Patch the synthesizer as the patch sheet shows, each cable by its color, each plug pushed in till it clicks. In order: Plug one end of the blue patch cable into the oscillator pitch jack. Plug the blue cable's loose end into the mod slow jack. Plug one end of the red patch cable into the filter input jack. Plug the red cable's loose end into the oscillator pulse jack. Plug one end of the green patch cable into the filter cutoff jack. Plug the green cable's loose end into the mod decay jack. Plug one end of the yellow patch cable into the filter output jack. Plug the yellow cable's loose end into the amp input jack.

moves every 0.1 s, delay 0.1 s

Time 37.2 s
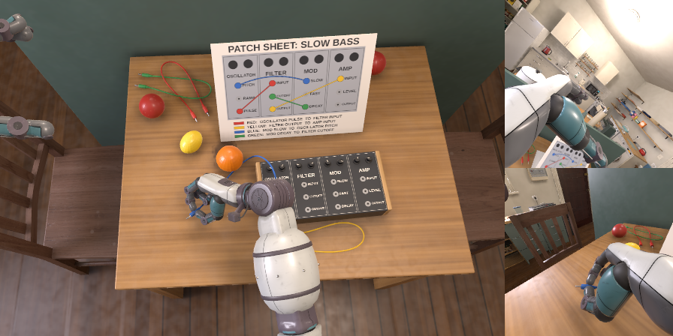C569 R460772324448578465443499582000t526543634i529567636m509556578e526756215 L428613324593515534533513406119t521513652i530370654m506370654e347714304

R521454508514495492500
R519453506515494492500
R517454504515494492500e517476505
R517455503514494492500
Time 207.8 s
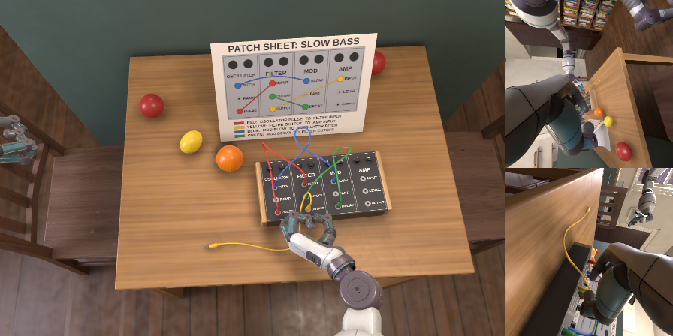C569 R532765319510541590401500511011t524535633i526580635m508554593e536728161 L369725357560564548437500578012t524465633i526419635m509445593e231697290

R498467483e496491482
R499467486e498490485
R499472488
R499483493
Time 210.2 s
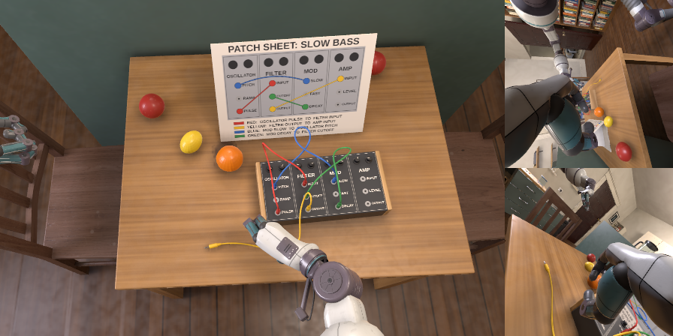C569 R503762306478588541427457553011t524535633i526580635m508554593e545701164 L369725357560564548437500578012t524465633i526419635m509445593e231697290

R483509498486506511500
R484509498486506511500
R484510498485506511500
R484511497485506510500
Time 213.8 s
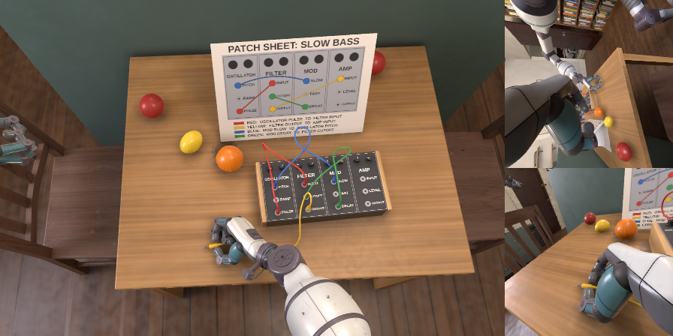C569 R472788304433573486479500598004t527539633i527573635m508554593e552685202 L369725356560564548437500578012t524465633i526419635m509445593e231698290

Rt497504500i500496501
Rt497504500i500496501
Rt497504500i500496500
Rt497500500i500499500
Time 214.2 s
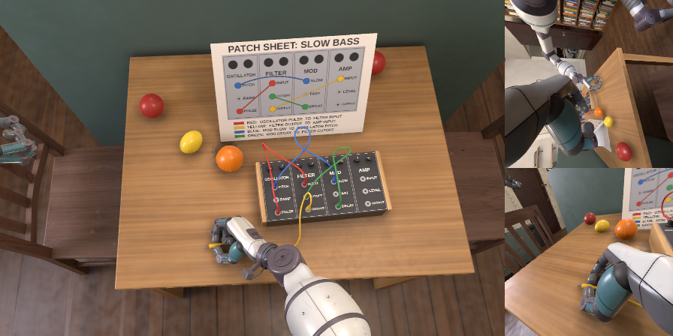C569 R472788304433573486479500598000t527542633i527569635m508554593e552685202 L369725357560564548437500578012t524465633i526419635m509445593e231698290

Rt497503499i500498499m500500499
Rt498504498i501496498m500499496
hold
Rm500500496
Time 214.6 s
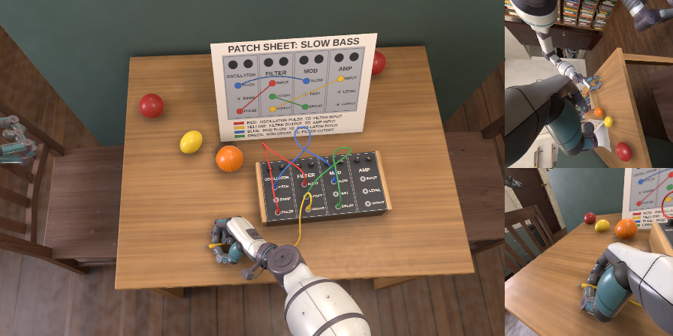C569 R472788304433573486479500598000t527543632i528568634m508554590e552685202 L369725357560564548437500578012t524465633i526419635m509445593e231698290

Rm500500496
hold
Rm500500496
hold
R500501499t498510496i501492496m500500496
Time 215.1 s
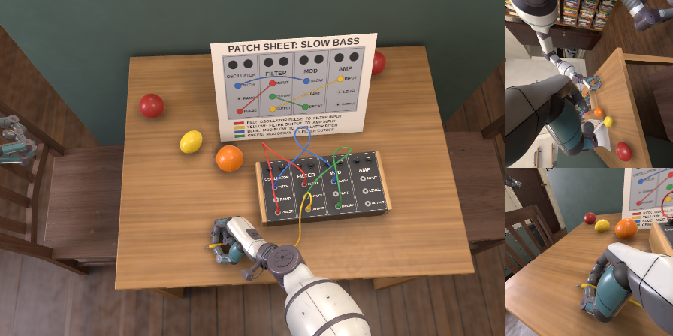C569 R472788304433573486479500598000t527543632i528568634m508554585e552685202 L369725357560564548437500578012t524465633i526419635m509445593e231698290

R500495499t499517493i503485492m500501497
R500489500t501521489i504481488m500501497
R500483500t502519490i504482489m500501498
R500480500t501516492i503484491m500501497
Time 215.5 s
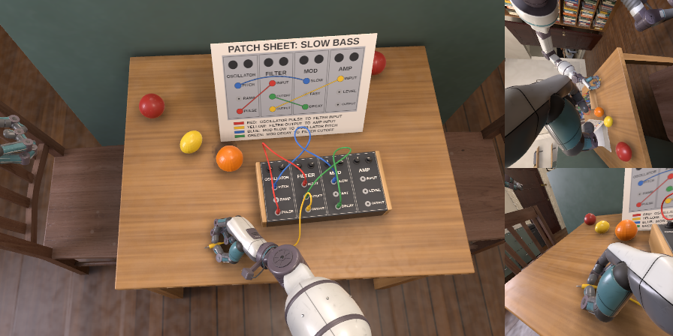C569 R472786304433573486479500598000t526544633i527568635m509555581e552685201 L370725357560564548437500578012t524465633i526419635m509445593e231698290

R500479501t500512494i502487493m500501497
R500485500t500510495i502489494
hold
hold
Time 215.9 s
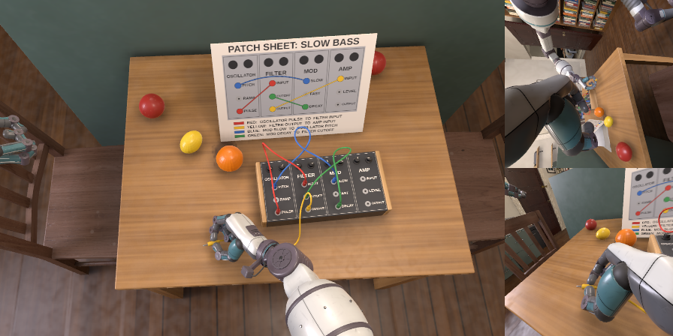C569 R472779303433573486479500598000t525544633i527568636m509556578e552685195 L369725357560564548437500578012t524465633i526419635m509445593e231698290

hold
hold
hold
hold
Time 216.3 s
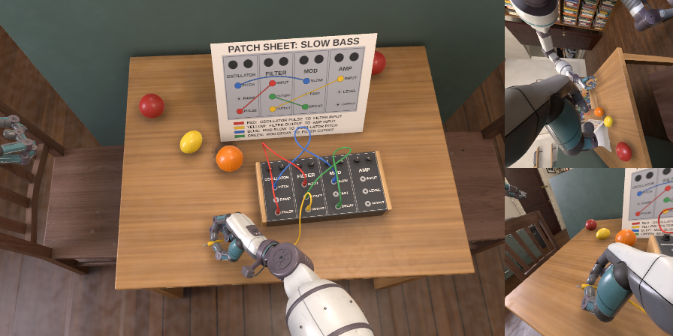C569 R472778304433573486479500598000t525544633i528568636m509556578e552685195 L369725357560564548437500578012t524465633i526419635m509445593e231698290

Re501497502
hold
Re501494505
R500500500
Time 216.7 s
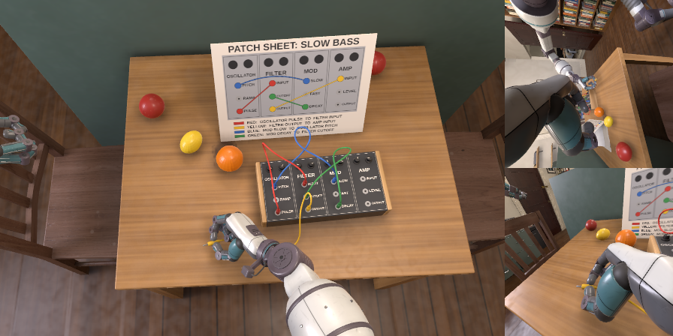C569 R472778304433573486479500598000t525544633i528568636m509556578e552684196 L369725357560564548437500578012t524465633i526419635m509445593e231697290

Re500492505 Le499499500
hold
Re501492505
Re500490507
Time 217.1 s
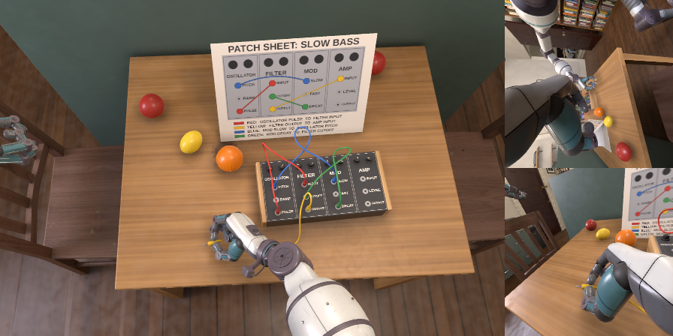C569 R472778304433573486479500598000t525544633i528568636m509556578e552682197 L369725357560564548437500578012t524465633i526419635m509445593e231697290

Re500490507 Le499503499
R502492500
R505477502501499499500e499508478
R506463502503498498500t502512494i502489493m500500501e498528461
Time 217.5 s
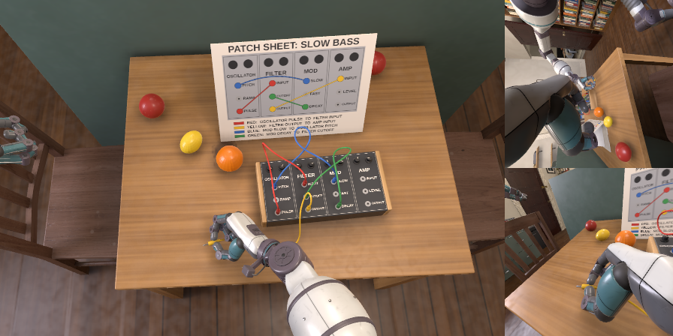C569 R472776304433573486479500598000t525544633i528568636m509556578e552678199 L369725357560564548437500578012t524465633i526419635m509445593e231698290

R507458501506496496500t502510495i502490494e494544456
R509455502508494495500t502512494i502488493e492549463
R511451502509493494500t502514493i503486492e492538473
R512449502510493493500t502517492i503484490
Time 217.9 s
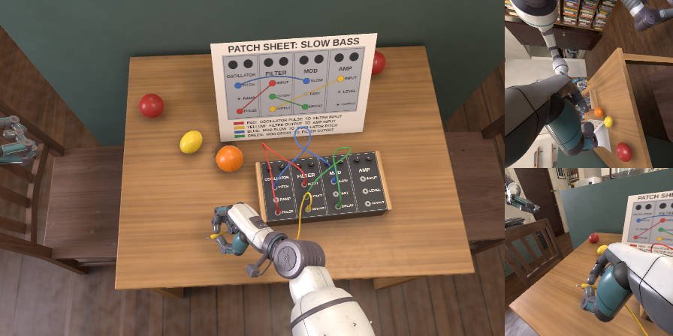C569 R476757305439578489472492596000t526544633i527568636m509556578e550694182 L370725356560564548437500578012t524465633i526419635m509445593e231697290

R513448501511492492500t502519490i504482488
R514447500511491492500t503521489i505481487
R517448500511491493500t503522487i505479485
R522451501512491493500e500501501
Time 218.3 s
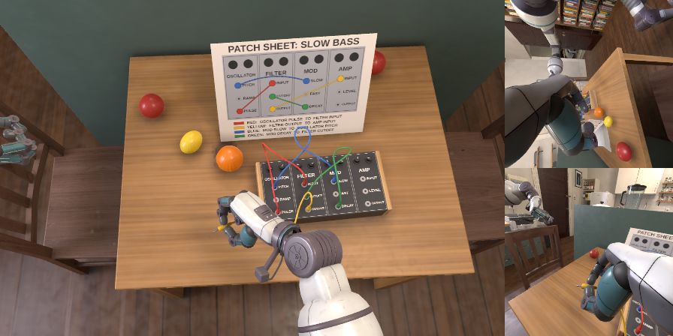C569 R483735306449586497460480590000t526544634i527568636m509556578e548704176 L369725357560564548437500578012t524465633i526419635m509445593e231697290

R530458501512490492500
R538466500512490491500
R544474501513490491500
R549482501513490491500
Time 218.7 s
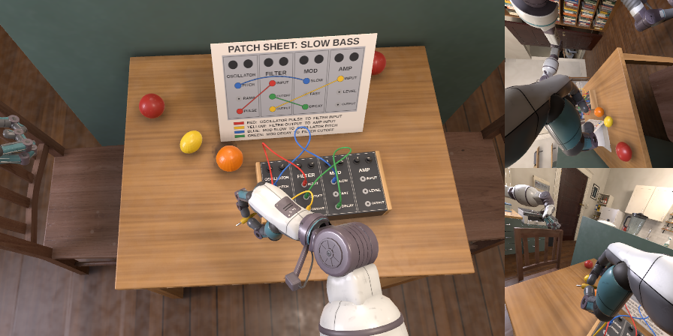C569 R497719306460592508446470579000t526544633i527568636m509556578e548706176 L369725357560564548437500578012t524465633i526419635m509445593e231697290

R551488501513490491500
R552494501513490491500e501498504
R552498501513490491500
R552500501513490490500
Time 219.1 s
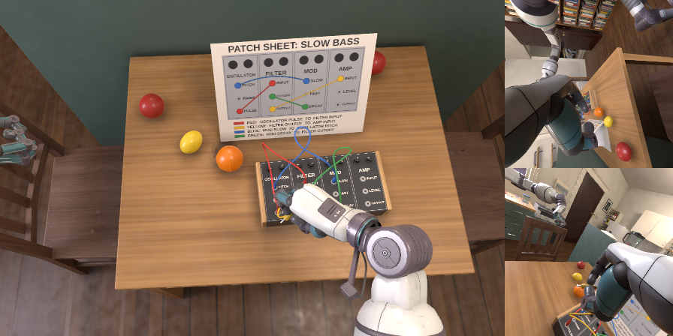C569 R520715307470593522432463563000t526544633i527568636m509556578e547708177 L369725357560564548437500578012t524465633i526419635m509445593e231697290

R553501501513490490500
R553502502513490490500
R553505502513490490500e504488507
R553509501513490490500e504486507
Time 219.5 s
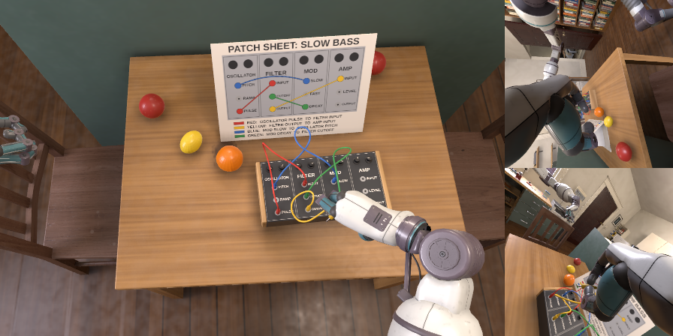C569 R542715309478590537419462544000t526544633i527568636m509556578e548708179 L369725357560564548437500578012t524465633i526419635m509445593e231697290

R551514501513491490500e504488508
R548521501513491490500e503490508
R541533501513491490500e502496507
R532540503512492490500e501500506
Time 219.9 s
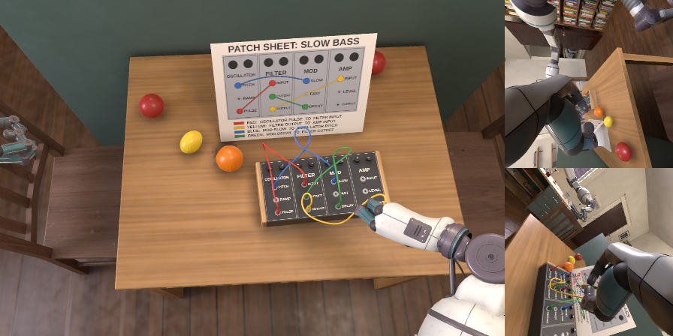C569 R564722310483584552409467525000t526544633i527568636m509556578e549704182 L369725357560564548437500578012t524465633i526419635m509445593e231697290

R520543509511493491500e501501507
R512539515510493492500e502500513
R507532518508494493500e501505516
R504524519507496494500e499514516
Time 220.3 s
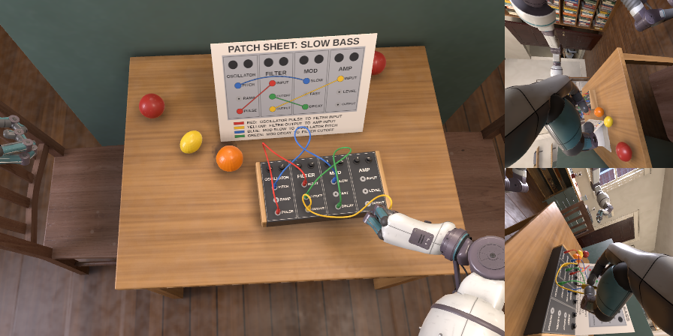C569 R571739315486576563404474509000t526544633i527568636m509556578e550705186 L369725357560564548437500578012t524465633i526419635m509445593e231697290

R502521520506497495500e496525518
R502520521506496495500e493535524
R500523529507495495500e488545535
R498525537508495494500t503521488i504480486e487542542
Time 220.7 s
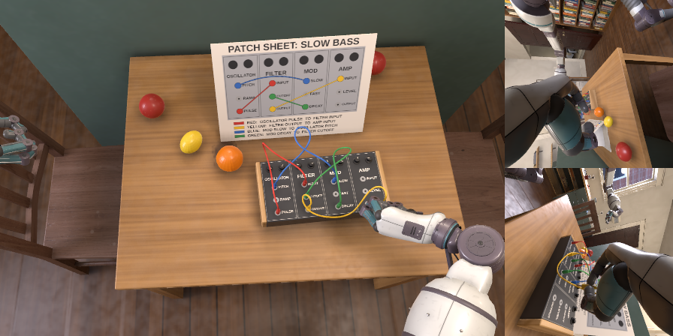C569 R572748324486570570402481500000t526544633i527568636m509556578e548715196 L369725357560564548437500578012t524465633i526419635m509445593e231697290

R496524542508495494500t504522487i505479485e487530543
R496522541508495494500e489520541
R497518535505497495500
R497514528
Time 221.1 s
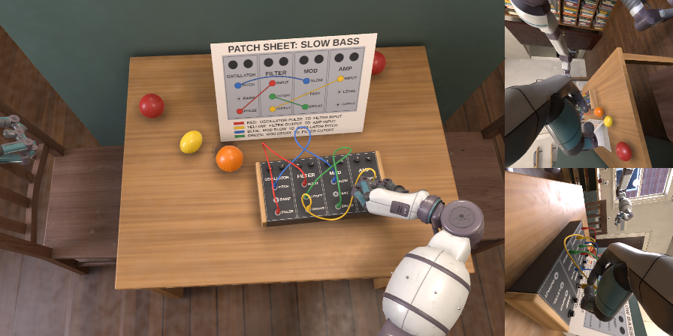C569 R571758342485563577401489490000t526544633i527568636m509556578e542729215 L369725357560564548437500578012t524465633i526419635m509445593e231697290

R498507517
R500503506
Rt503520489i504481487
R500500499501500500500t503516492i504485490m500500498
